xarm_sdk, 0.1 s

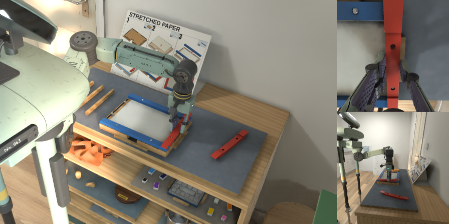R 649 -197 72, 1 0 -100, 8 -100 0, 23. Base. Camera -293 -657 981, 69 37 -63, 53 -84 8
arm.set_servo_cartesian([648.9, -196.6, 71.6, 180.0, -0.6, 4.5])
arm.set_gripper_position(163)
base.move(0.0, 0.0, 0.0)

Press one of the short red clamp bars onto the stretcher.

arm.set_servo_cartesian([648.9, -196.6, 81.6, 179.9, -0.1, 4.4])
arm.set_gripper_position(3)
base.move(0.2, 0.0, 0.0)
